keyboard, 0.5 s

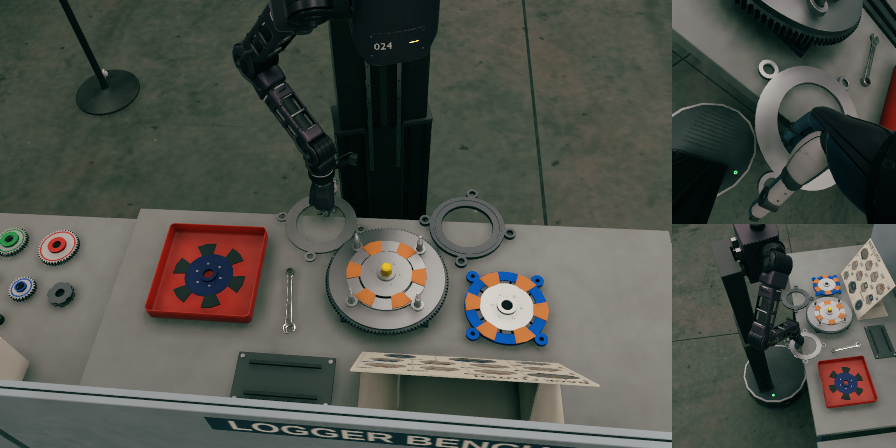R -107 1319 1009, 10 89 45, -13 46 -88, 57, tips 14 -21 99, 18 49 106, 4 48 105, -10 50 102, -18 32 46. Base. Camera 2170, -6 81 58, 100 7 0

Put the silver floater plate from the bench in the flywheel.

> s1 x14 index -1 -24 -13 middle -2 -20 -8 ring 1 -13 -6
